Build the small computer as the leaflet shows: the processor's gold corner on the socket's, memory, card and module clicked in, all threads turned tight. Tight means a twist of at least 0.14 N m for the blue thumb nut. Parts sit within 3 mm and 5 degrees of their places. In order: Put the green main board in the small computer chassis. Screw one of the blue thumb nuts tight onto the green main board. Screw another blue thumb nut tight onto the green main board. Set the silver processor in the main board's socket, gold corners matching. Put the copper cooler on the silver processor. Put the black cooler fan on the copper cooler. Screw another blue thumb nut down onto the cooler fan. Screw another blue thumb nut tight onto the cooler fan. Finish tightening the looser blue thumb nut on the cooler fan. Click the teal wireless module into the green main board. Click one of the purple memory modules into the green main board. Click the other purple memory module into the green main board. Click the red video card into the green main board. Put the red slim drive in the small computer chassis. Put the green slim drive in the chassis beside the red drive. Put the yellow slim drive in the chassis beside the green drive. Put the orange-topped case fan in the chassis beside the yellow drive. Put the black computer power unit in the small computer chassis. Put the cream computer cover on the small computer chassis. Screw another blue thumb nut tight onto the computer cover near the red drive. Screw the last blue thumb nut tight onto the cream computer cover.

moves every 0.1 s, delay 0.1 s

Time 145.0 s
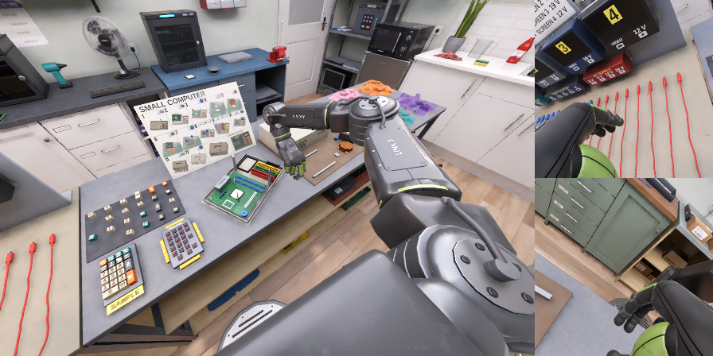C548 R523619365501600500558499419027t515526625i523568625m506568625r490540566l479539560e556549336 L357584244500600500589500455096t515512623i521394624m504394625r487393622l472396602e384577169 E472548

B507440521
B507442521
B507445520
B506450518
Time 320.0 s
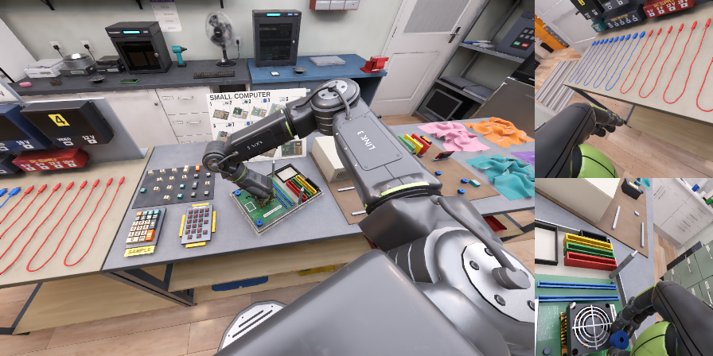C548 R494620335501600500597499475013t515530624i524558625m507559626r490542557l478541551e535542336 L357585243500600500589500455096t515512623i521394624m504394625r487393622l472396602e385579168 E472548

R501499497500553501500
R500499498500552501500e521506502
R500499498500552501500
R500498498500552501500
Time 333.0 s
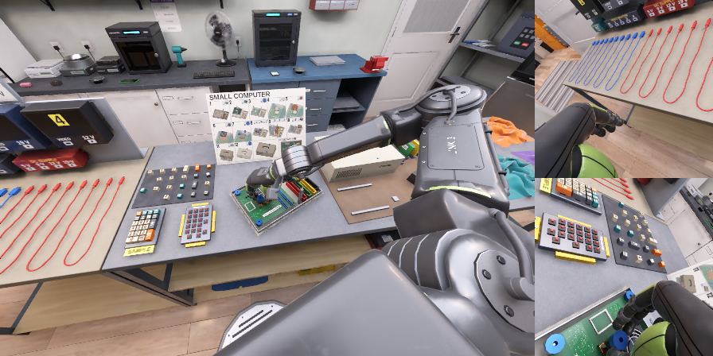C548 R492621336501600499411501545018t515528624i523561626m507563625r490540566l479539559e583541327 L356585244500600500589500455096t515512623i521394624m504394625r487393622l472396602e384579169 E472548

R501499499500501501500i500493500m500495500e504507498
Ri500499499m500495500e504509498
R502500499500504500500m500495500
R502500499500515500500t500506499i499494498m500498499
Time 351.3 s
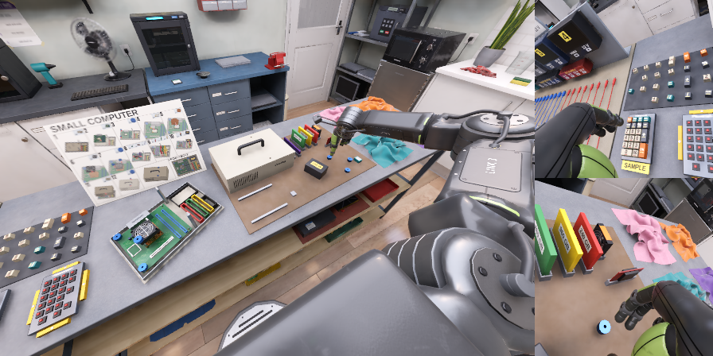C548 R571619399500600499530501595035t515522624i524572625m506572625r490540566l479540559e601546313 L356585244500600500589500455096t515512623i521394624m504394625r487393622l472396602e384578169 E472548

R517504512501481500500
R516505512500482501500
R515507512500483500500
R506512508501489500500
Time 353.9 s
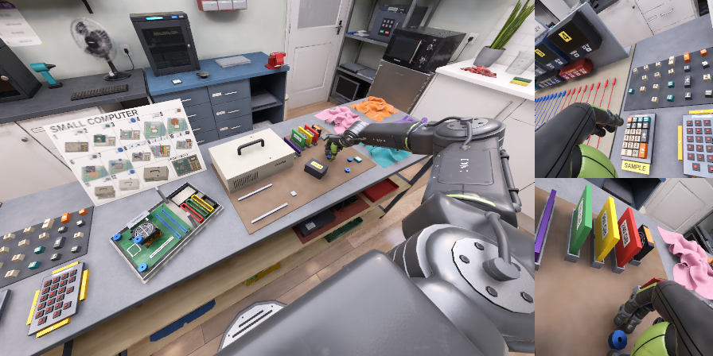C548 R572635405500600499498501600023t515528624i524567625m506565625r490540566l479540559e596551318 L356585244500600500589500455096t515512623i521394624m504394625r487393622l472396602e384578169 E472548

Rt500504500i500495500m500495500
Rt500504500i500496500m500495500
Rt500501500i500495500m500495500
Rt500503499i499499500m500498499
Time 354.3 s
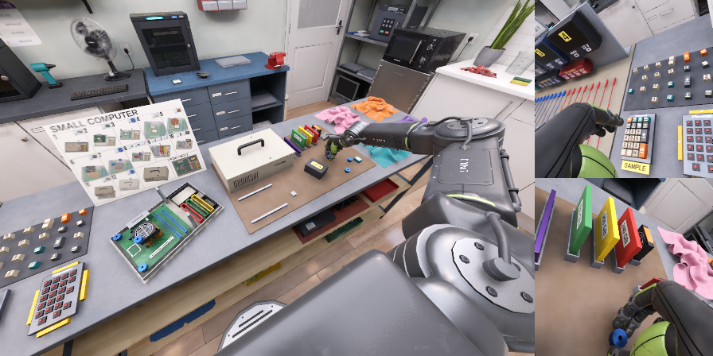C548 R572635405500600499498501600015t515530625i524562625m506560626r490540566l479540559e596551318 L356585244500600500589500455096t515512623i521394624m504394625r487393622l472396602e384578169 E472548

Rt501509498i499497499m500497498r500500499l500500499
Rt501516495i499495498m500495497r500500497l500500497
Rt501516495i499493498m500493497
Rt501516495i499492497m500492496r500500497
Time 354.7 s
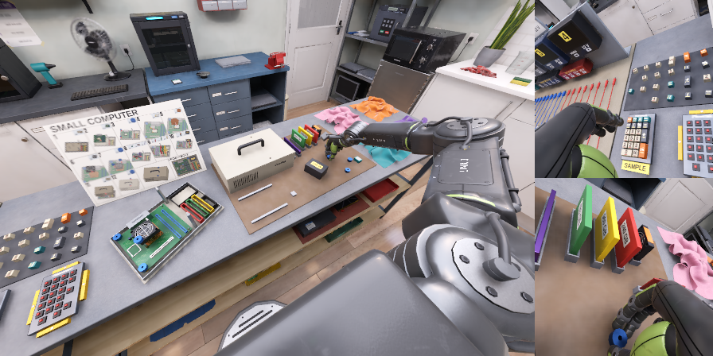C548 R572635405500600499498501600013t516532624i524562625m506559625r490540564l479540557e596551318 L356585244500600500589500455096t515512623i521394624m504394625r487393622l472396602e384578169 E472548

Rr500500497l501501498
Rl501501498
Rr500500497l500501498
R500496499
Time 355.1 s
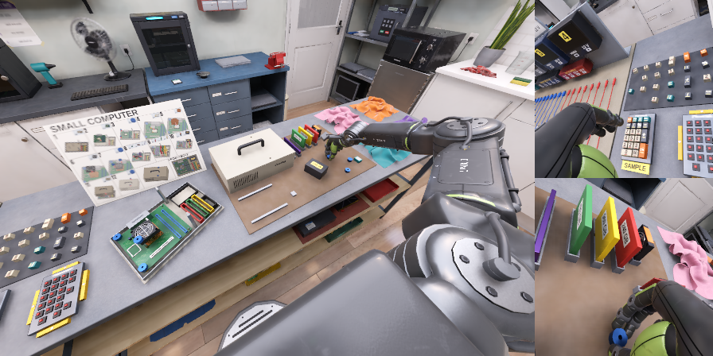C548 R572635405500600499498501600012t516532624i524561625m506559625r490540561l479541555e596551318 L356585244500600500589500455096t515512623i521394624m504394625r487393622l472396602e384578169 E472548

R500492499m499492497r500501497l500500498
R500487498
R498483498l500501498
R489480492500496500500t500513496i498494498m500494497r500501499
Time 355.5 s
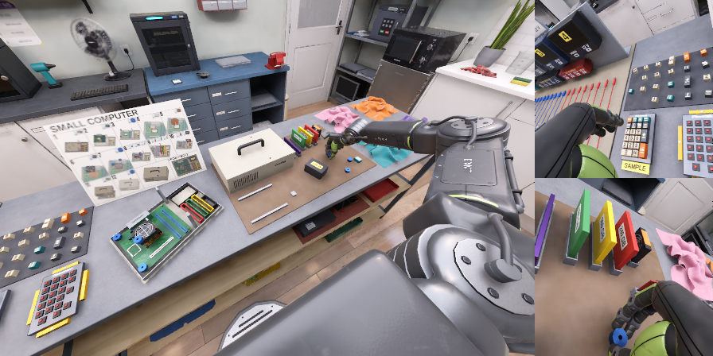C548 R572631405500600499498501600012t516532624i524561625m506559625r490541558l479541552e597550317 L356585244500600500589500455096t515512623i521394624m504394625r487393622l472396602e384579169 E472548

R474480483500490500500t500510497i499495499m500495498
R462480477500487500500r499501499l500500499
R458479474500486500500t500511497r499501499
R457479473500485500500t500513496i498493498m500493497
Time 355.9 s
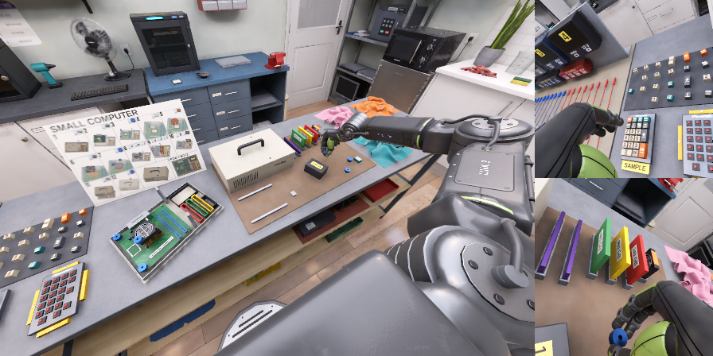C548 R559623398500600499483501599013t516532624i524562625m506559625r490542556l478542551e601548313 L356585244500600500589500455096t515512623i521394624m504394625r487393622l472396602e384578169 E472548

R457480473500485500500t500514496i498492498r500501499
R457482472500485501500t500515495i498492497
R457483472499485501500
R456484473499484500500
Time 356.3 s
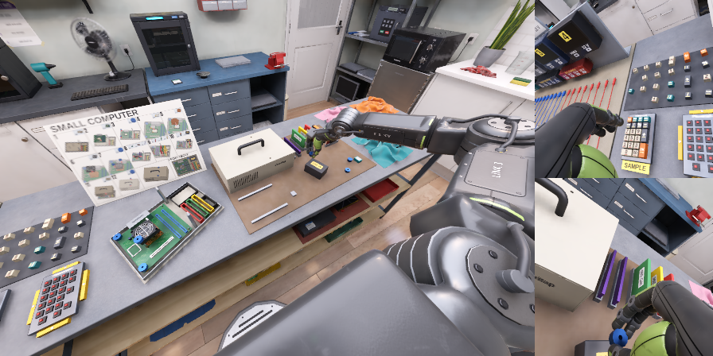C548 R540615386500600500461500592012t515532624i524561625m506559625r490543556l478542551e602547312 L356585244500600500589500455096t515512623i521394624m504394625r487393622l472396602e384578169 E472548

R455484473500484500500t501513496i499494498e491492508
R456485472500485500500t501510498i499495499m500494498
R457486473500485501500
R462488476499486501500t500510497
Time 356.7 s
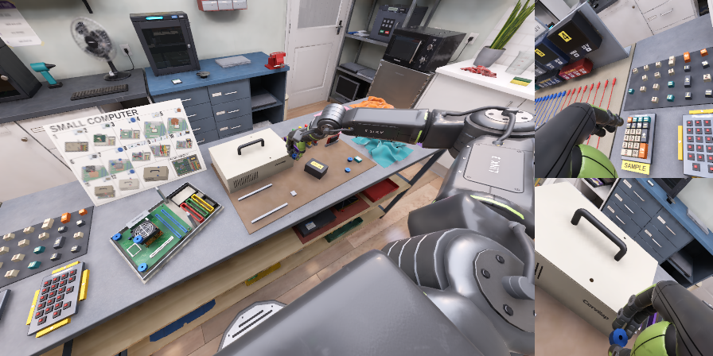C548 R520608374501600500440500580013t515532624i524562625m506559626r490543556l478542551e598544316 L356585244500600500589500455096t515512623i521394624m504394625r487393622l472396602e384578169 E472548

R472491481499490500500i499494498m500495498
R483494488500494500500
R494496495
hold
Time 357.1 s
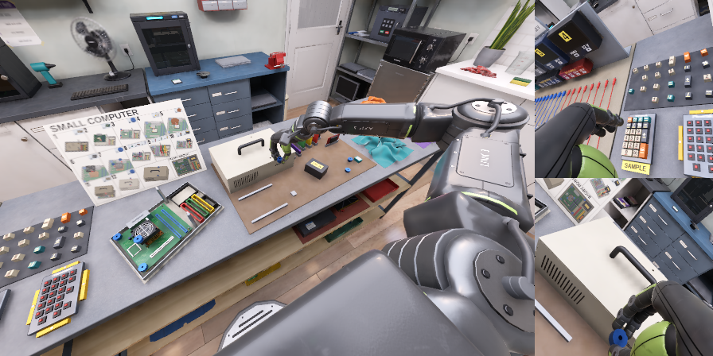C548 R509605368501600500430501571013t515532624i524561625m506559626r490543556l478542551e594542319 L356585244500600500589500455096t515512623i521394624m504394625r487393622l472396602e384578169 E472548

R501499500500500501500
hold
hold
R501499499 B501503504
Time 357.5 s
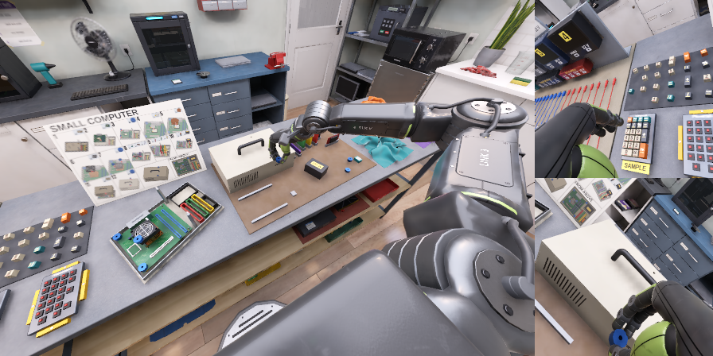C548 R509605368500600500430500571013t515532624i524561625m506559626r490543556l478542551e594542319 L356585244500600500589500455096t515512623i521394624m504394625r487393622l472396602e384578169 E472548

B502512514
B503525528
B505538542
B506547552
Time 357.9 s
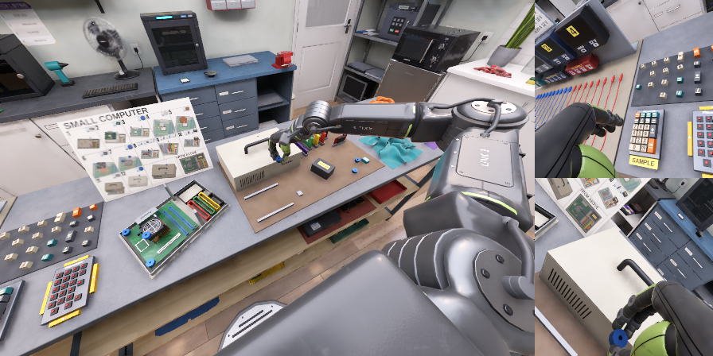C548 R508605367499600499430500571013t515532624i524561625m506559626r490543556l478542551e587542319 L355584243500600499589500455096t515512623i521394624m504394625r487393622l472396602e380579164 E472548

B506552558
B505552559
B505550557
B505544550
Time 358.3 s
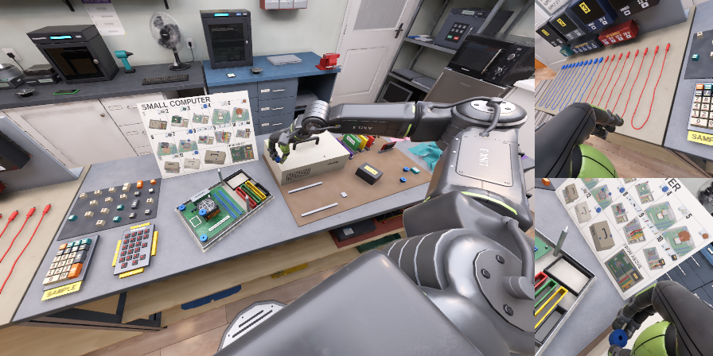C548 R510605367500600500430500571013t515532624i524561625m506559626r490543556l478542551e591542319 L356586243501600500589499455096t515512623i521394624m504394625r487393622l472396602e384579165 E472548

B504533539
B503521525
hold
hold
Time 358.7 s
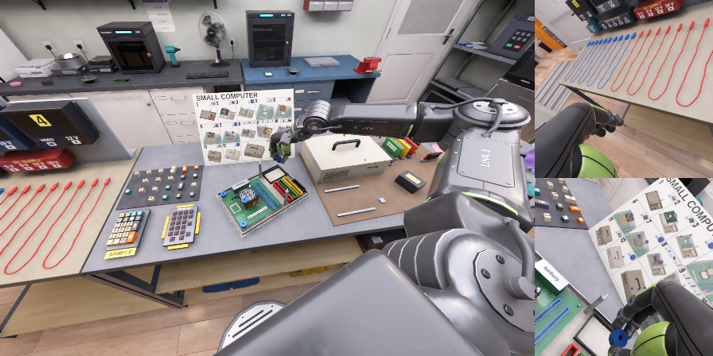C548 R511604368500600500430500571013t515532624i524561625m506559626r490543556l478542551e597543319 L357585244501600500589499455096t515512623i521394624m504394625r487393622l472396602e386578170 E472548

hold
hold
hold
hold
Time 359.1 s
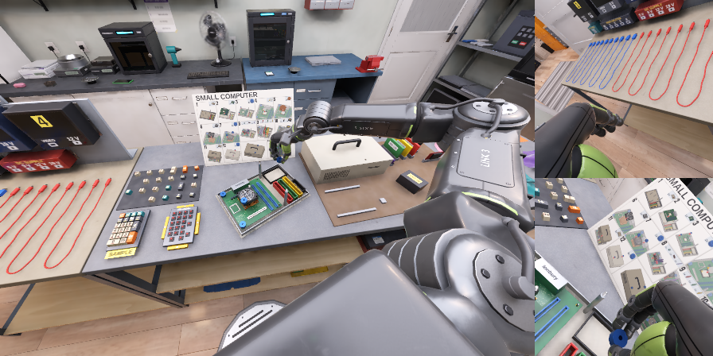C548 R509605368499600499430500572013t515532624i524561625m506559626r490543556l478542551e593542319 L356584244500600500589500455096t515512623i521394624m504394625r487393622l472396602e383578168 E472548

hold
hold
hold
R488502491500495500500
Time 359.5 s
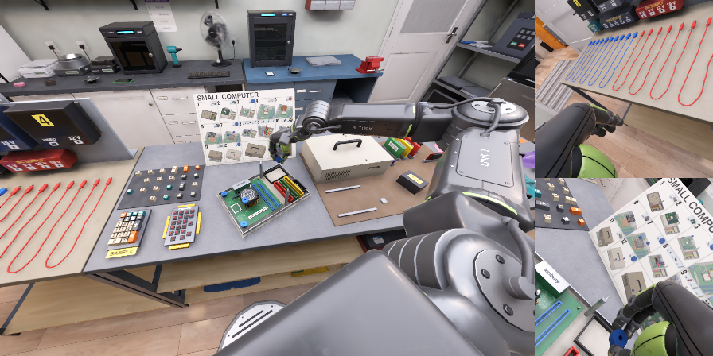C548 R509605368500600500430500571013t515532624i524561625m506559626r490543556l478542551e595543319 L356585244501600500589500455096t515512623i521394624m504394625r487393622l472396602e384578169 E472548

R473504481500490500500
R463506476500487500500
R458507473500485500500
R458508472500485500500e472497517
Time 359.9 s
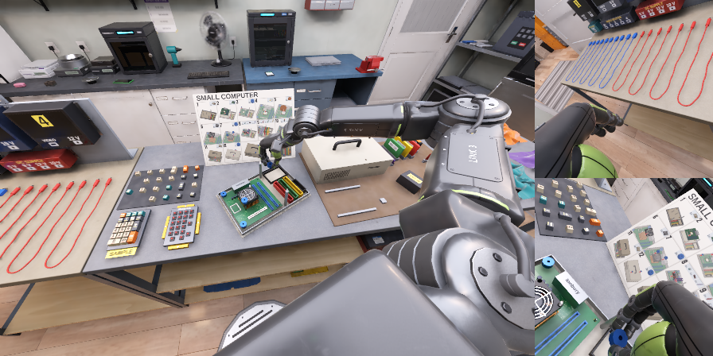C548 R497607360500600499420500560013t515532624i524561625m506559626r490543556l478542551e586542325 L356585244500600500589500455096t515512623i521394624m504394625r487393622l472396602e384578169 E472548

R463510474500487500500e470498516
R478514484500492500500t500512496m500494497
R493517494t500511497
R501511499500499501500t500512496
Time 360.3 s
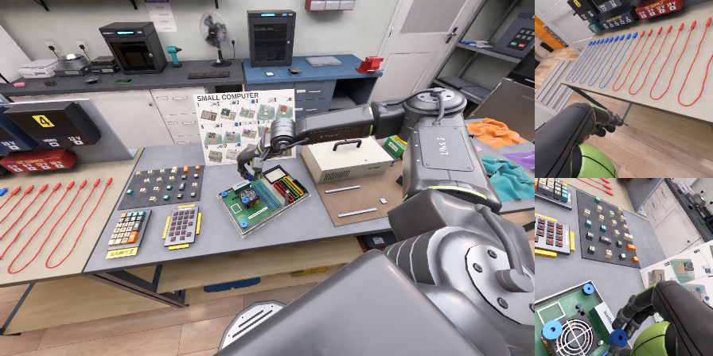C548 R484614351501600499411501546013t515532624i524561625m506559625r490543556l478542551e577544330 L356586244501600500589499455096t515512623i521394624m504394625r487393622l472396602e385579169 E472548

hold
hold
R501499499
R501500499
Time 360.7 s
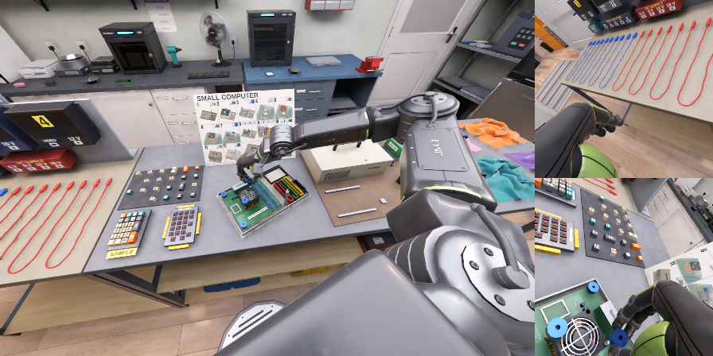C548 R483615351500600500411500545013t515532624i524561625m506559625r490543556l478542551e577544330 L356586244500600500589500455096t515512623i521394624m504394625r487393622l472396602e385579169 E472548

R501503500
R501506500
R501507500
R501506500500501500500
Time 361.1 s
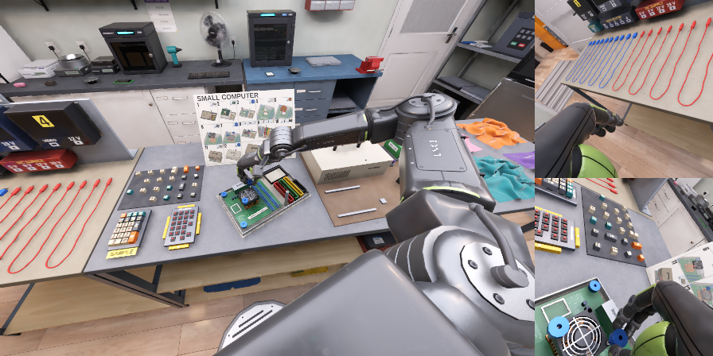C548 R483618351500600499411501545013t515532624i524561625m506559625r490543556l478542551e577545330 L356586244500600500589500455096t515512623i521394624m504394625r487393622l472396602e385579169 E472548

R501504500
R501503499
hold
hold
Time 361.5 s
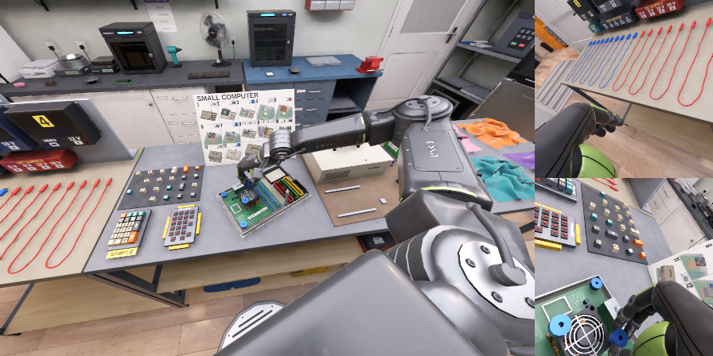C548 R483620351500600499411501546013t515532624i524561625m506559625r490543556l478542551e576546330 L356586244500600500589500455096t515512623i521394624m504394625r487393622l472396602e385579169 E472548

hold
R501501500500499500500
R501502500
hold
Rt500513496i499494498
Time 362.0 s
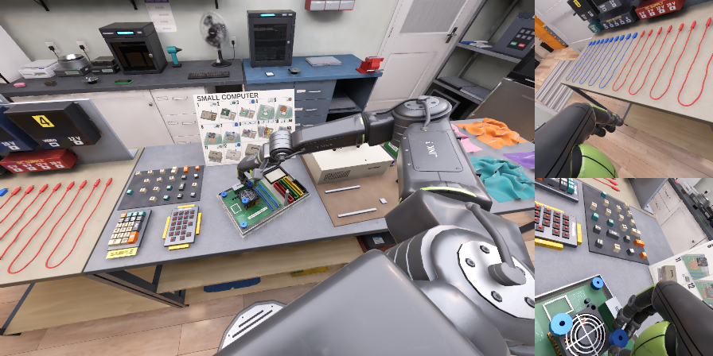C548 R483620351500600499411501545013t515532624i524561625m506559625r490543556l478542551e576546331 L356586244500600500589500455096t515512623i521394624m504394625r487393622l472396602e385579169 E472548

Rt500514496
hold
R501500500500502500500t500515495i499493498m500493497
R501501499500513500500
R501501499500527500500
R501501499500539500500
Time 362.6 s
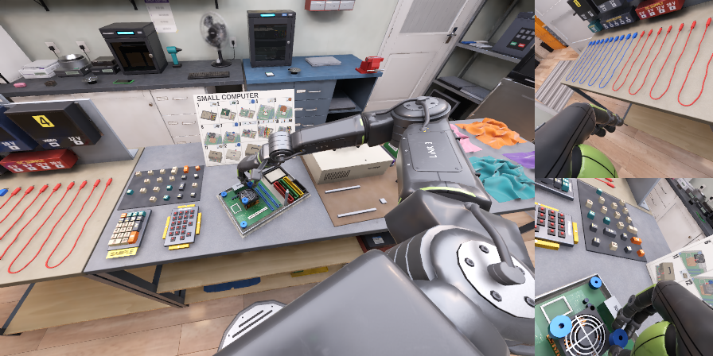C548 R483620351500600499418501557012t514532624i524560625m506559625r490543556l478542551e575548331 L356586244500600500589500455096t515512623i521394624m504394625r487393622l472396602e384579169 E472548

R501500500500547500500
R501500500500552500500
R501500500500554500500
R501500500500554499500t503516496
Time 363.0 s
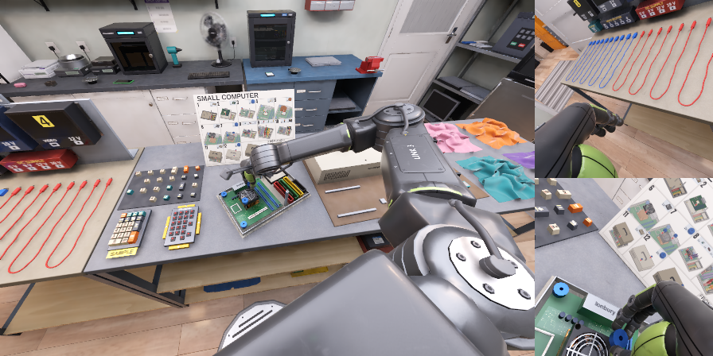C548 R483620351500600499476501597012t513532624i524560625m506559625r490543556l478542551e561553335 L356586244500600500589500455096t515512623i521394624m504394625r487393622l472396602e384579169 E472548

R501500499501553499500
R501500499501554499500e450507503
R501501499500554499500e451492501
R501501499500554500500e454478499
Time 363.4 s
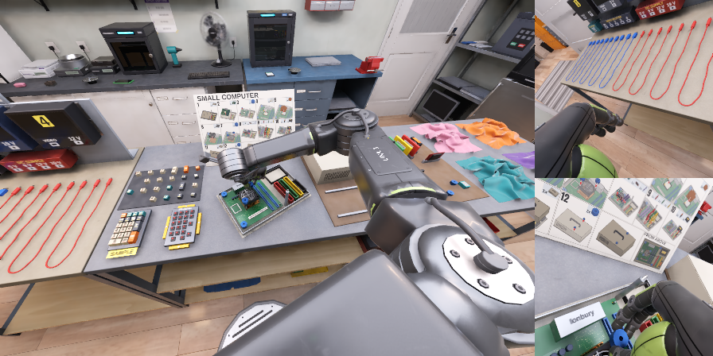C548 R483620351500600500554500584012t514532624i524560625m506559625r490543556l478542551e541554337 L356586244500600500589500455096t515512623i521394624m504394625r487393622l472396602e385579169 E472548

R501500499500554500500e457474496 Le499501500
R502500500500554499500e461475493
R501500500500554499500e468483492
R501500500500554500500
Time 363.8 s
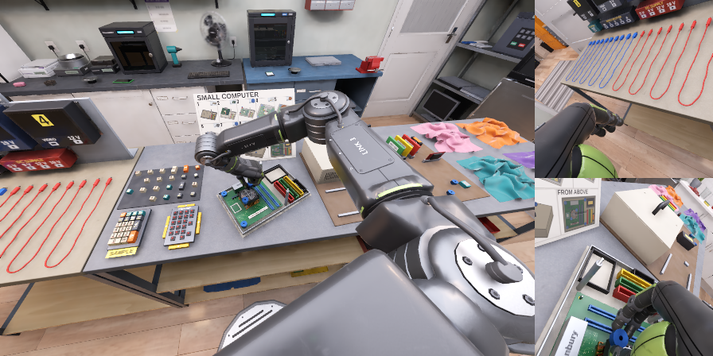C548 R484620351501600500598499519012t514532624i524560625m506559625r490543556l478542551e525544334 L356585244500600500589500455096t515512623i521394624m504394625r487393622l472396602e385578169 E472548

R501500500500553501500
R501500500500554501500
R501500500500554500500t504515495
R501500500500553500500
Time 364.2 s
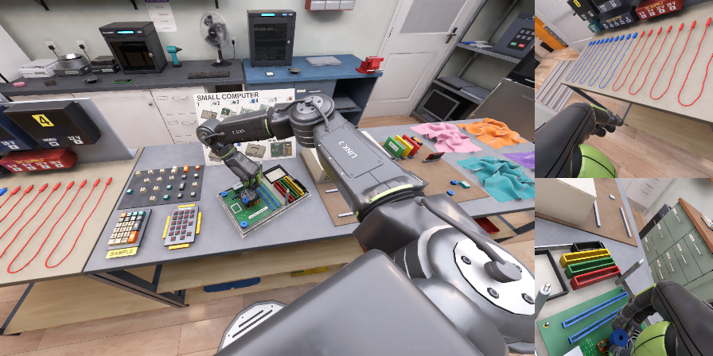C548 R484620351501600500581499442012t514532624i524561625m506559625r490543556l478542551e524550334 L356585244500600500589500455096t515512623i521394624m504394625r487393622l472396602e385578169 E472548

R501500500500554501500e520507505
R502500500500554501500
R502500500500554500500
R502500500500554500500
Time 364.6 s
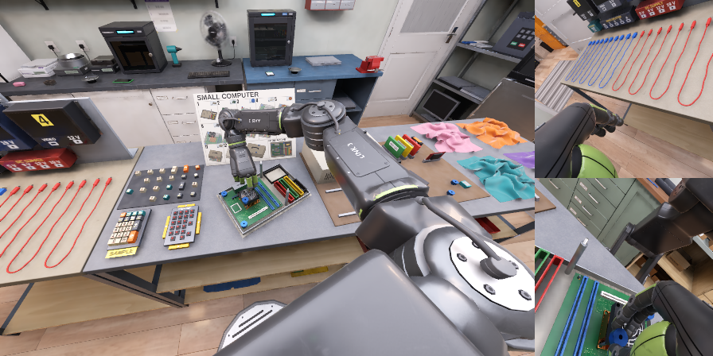C548 R484619351501600500514500401012t516533624i524561625m506559625r490543556l478542551e537552336 L356585244501600500589499455096t515512623i521394624m504394625r487393622l472396602e385578169 E472548

R502500500500554501500
R502500500500554501500
R502500500500553501500
R501500500500548501500
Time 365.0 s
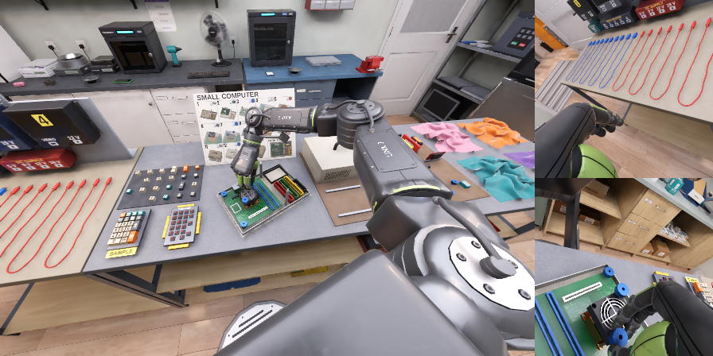C548 R483620351502600499438501422012t516533624i524561625m506559625r490543556l478542551e558550336 L356585244500600500589500455096t515512623i521394624m504394625r487393622l472396602e384578169 E472548

R501500499500540501500t501514495i498491497
R501499499500524501500
hold
Rt501513497i499493498m500495498
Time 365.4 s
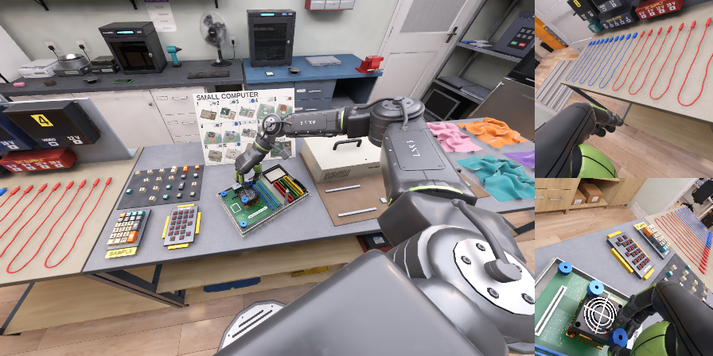C548 R483620351501600499409500459012t515532624i524561625m506559625r490543556l478542551e567548334 L356585244500600500589500455096t515512623i521394624m504394625r487393622l472396602e384578169 E472548

Rt501510497i499494498
Rt501508498i499495499m500497499
R501500499t500503499i499498500m500499500
R500501499500498500500t500499500i500501500m500501500
R500501499500487500500t500498500i500503500m500503500
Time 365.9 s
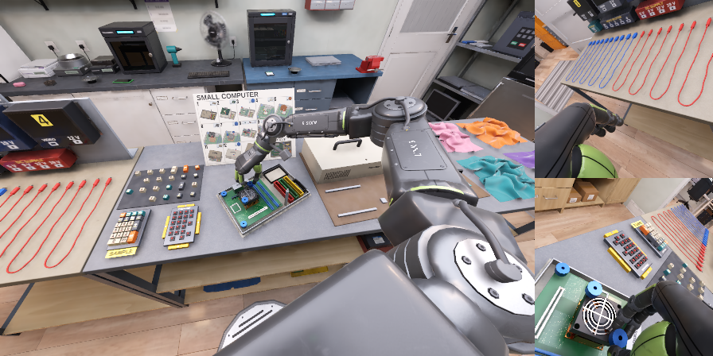C548 R483620351501600499409500458015t515530624i524561626m506559625r490543556l478542551e567548334 L356585244500600500589500455096t515512623i521394624m504394625r487393622l472396602e384578169 E472548

R500501499500474500500t500496500i500505500m500505500
R500501498500461500500t500495500i500506500m500509500r500499502l500499501
R500499498500452500500i500504500r500498506l501498506
R501498498500447500500t500499500m500504500r500499504l501499504
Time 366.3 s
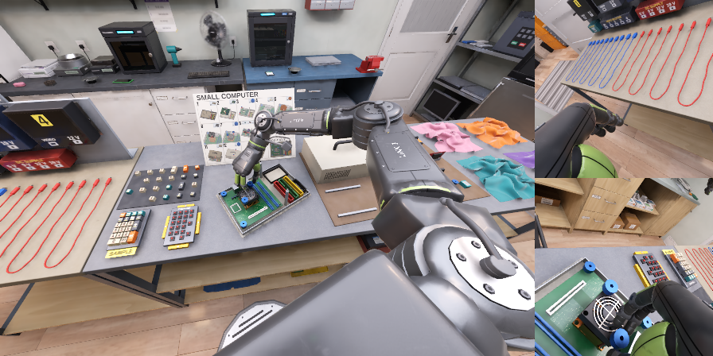C548 R483620351500600500445500417027t515525624i524567626m506567625r490542558l478540553e554552336 L356585244500600500589500455096t515512623i521394624m504394625r487393622l472396602e384578169 E472548

R502499499500447500500r500499507l500499503
R502499499500447500500l501499503
R502499499501447499500r500499505
R502498500501447499500r500500502
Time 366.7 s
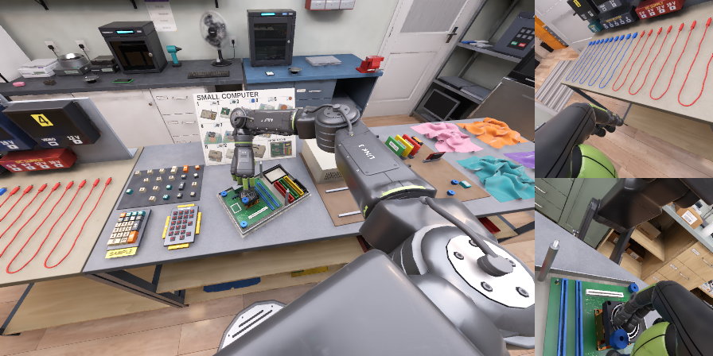C548 R484620350500600499522499402027t515526624i524568626m506568625r490540565l479539557e534553336 L356585243500600500589500455096t515512623i521394624m504394625r487393622l472396602e385578169 E472548

R502498500501447499500l500500502e469491494
R502498500501446499500e475483495
R503499501501447499500e482481496
R503499501500448500500
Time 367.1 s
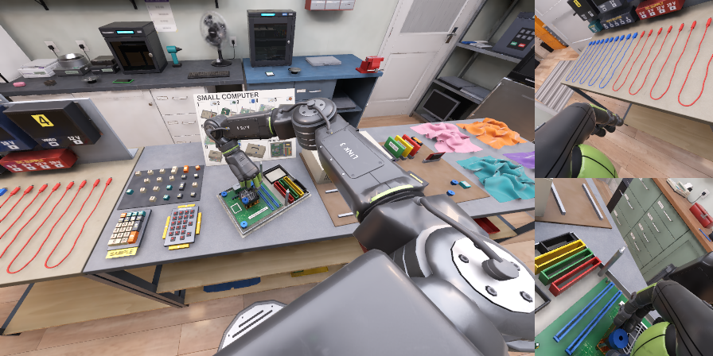C548 R484621351501600500586500449027t515526624i524568626m506568625r490540566l479539559e524548334 L356585244501600500589499455096t515512623i521394624m504394625r487393622l472396602e385579169 E472548

R502499500500447500500
R502499501500447500500
R501499501500448500500e508480500
R501499500500447500500
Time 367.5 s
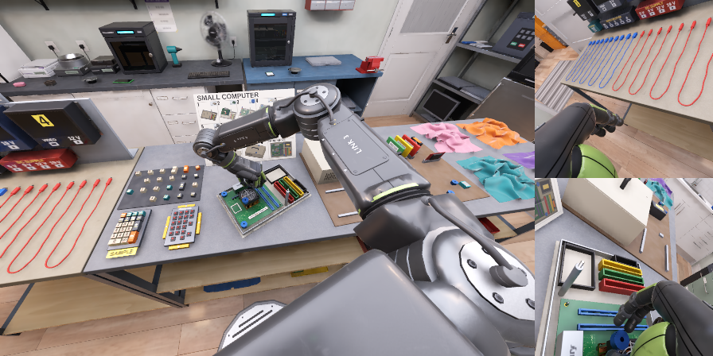C548 R484621351500600500596500528027t515526624i524568626m506568625r490540566l479539559e526540334 L356585244500600500589500455096t515512623i521394624m504394625r487393622l472396602e385578169 E472548

R501499500500448500500e522489503
R501499500500448500500
R501499501500448500500
R501499500500448500500
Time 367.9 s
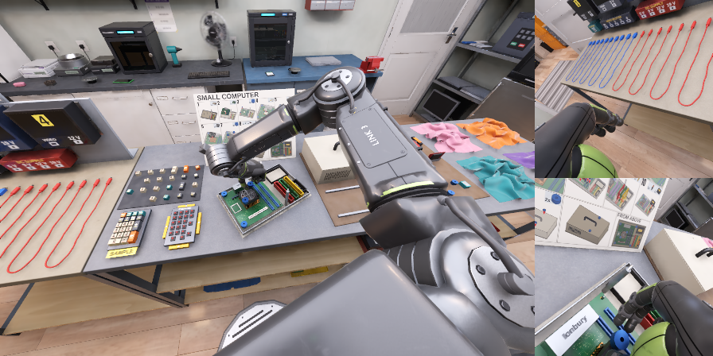C548 R484620352501600499546500589027t515526624i524568626m506568625r490540566l479539559e538534335 L356585244500600500589500455096t515512623i521394624m504394625r487393622l472396602e385578169 E472548

R500499499500447501500e544497500
R500499499500447501500e553509499
R501499500500448501500e554512496
R501499501500448501500e549510492
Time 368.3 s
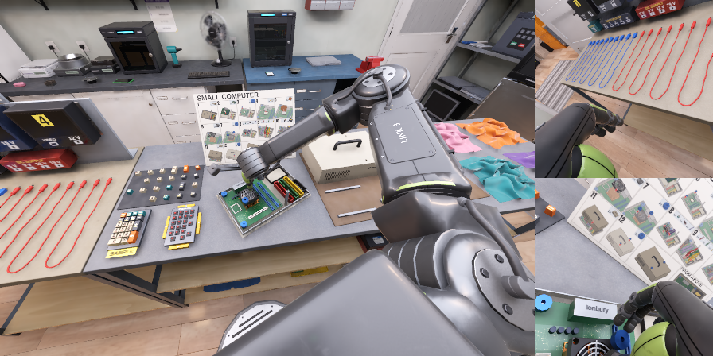C548 R483621351501600499467501594027t515526624i524568626m506568625r490540566l479539559e559536335 L356585244501600500589500455096t515512623i521394624m504394625r487393622l472396602e385579169 E472548

R501499500500449501500
R501499500499456501500e526501492
R500498500499463501500
R500499501500476501500
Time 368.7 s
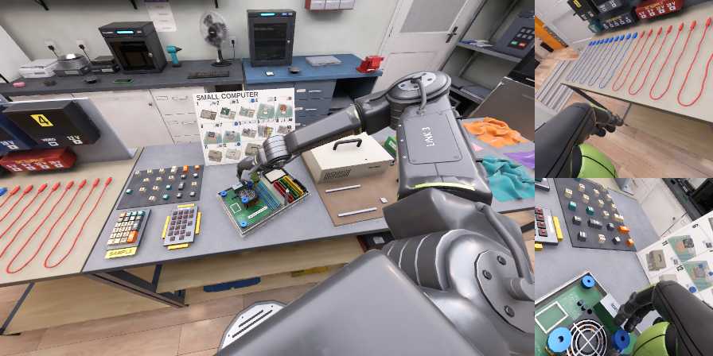C548 R483620350501600498414502551027t515526624i524568626m506568625r490540566l479539559e570535332 L356584244500600500589500455096t515512623i521394624m504394625r487393622l472396602e384578169 E472548

R500498502501491501500
hold
hold
hold
R501499500
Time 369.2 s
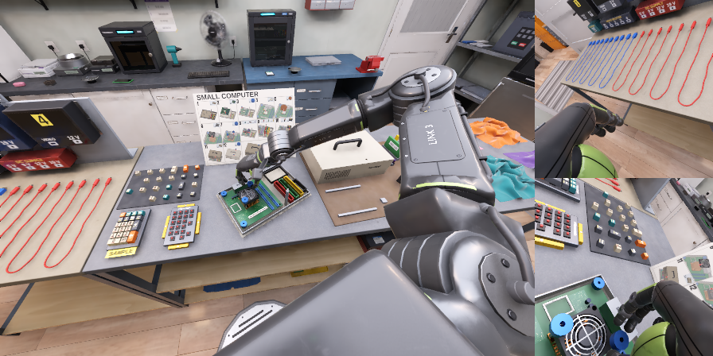C548 R483620351500600499410501544027t515526624i524568626m506568625r490540566l479539559e570534331 L356584244500600500589500455096t515512623i521394624m504394625r487393622l472396602e384578169 E472548

Rt500505500i500494500m501495500
hold
R501499500500501500500t499505500i500494500m500495500e504505500
R501499500500502500500t500499500i500494500m500495500e506508500
Ri500494500m500495500e505507500
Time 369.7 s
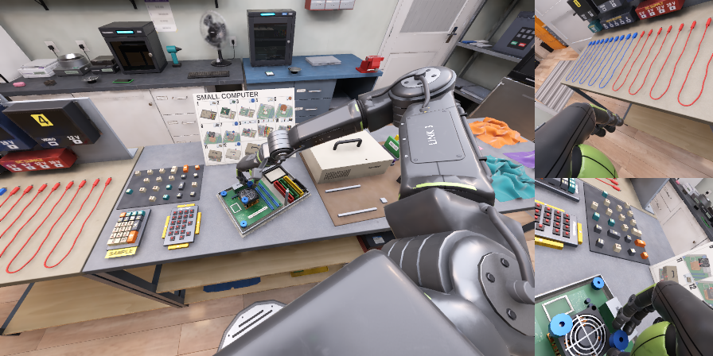C548 R483620351501600499411501545019t515528625i524561626m506563625r490540566l479539559e571536331 L356585244500600500589500455096t515512623i521394624m504394625r487393622l472396602e384578169 E472548

R501499500500501500500i500494500m500495500
R501499499500501500500i499499500m500495500
R501499499500502500500i499500499m500495500
R502500499500506500500t500503500i499498499m500499500e505511500
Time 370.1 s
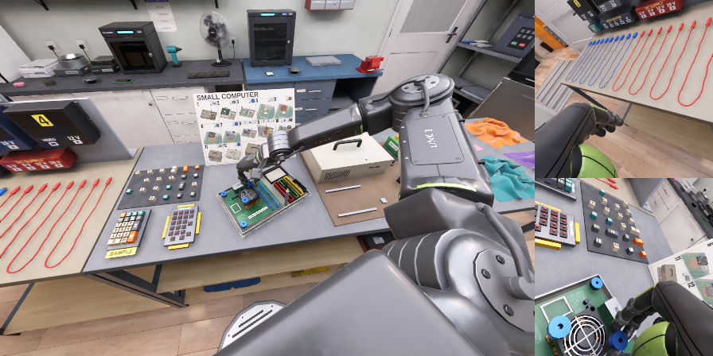C548 R483620351501600499412501547016t515526625i524558626m506557626r490540566l479539559e572537331 L356585244501600500589500455096t515512623i521394624m504394625r487393622l472396602e384578169 E472548

R502500499500516500500t500509498i499493498m500498498r500500499
R503500499500529500500t501514497i499491498m499495497r500500497l501500498e495510503
R502500499500541500500t502517495i498489497m499492496
R502499500500548500500t503518495i498488496m499490495r500500497l501500497
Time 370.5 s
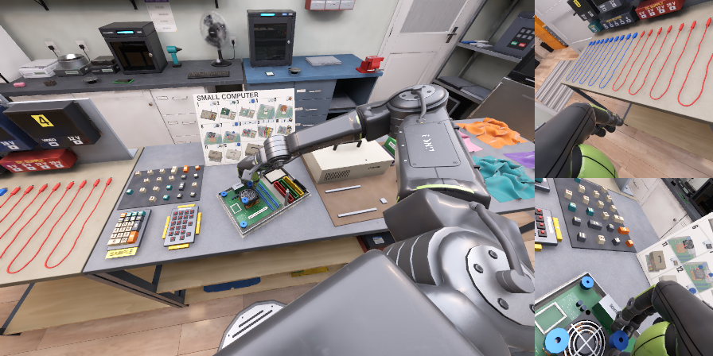C548 R483620351501600499431501573013t514529624i524558626m506558626r490540564l479539558e569543333 L356585244500600500589500455096t515512623i521394624m504394625r487393622l472396602e384578169 E472548

R502499500501552500500r500500497l501500497e461505511
R502500500501553500500t504517495
R501499499500553499500r500500497l500500498
R502499499500553499500m500492496l500500498
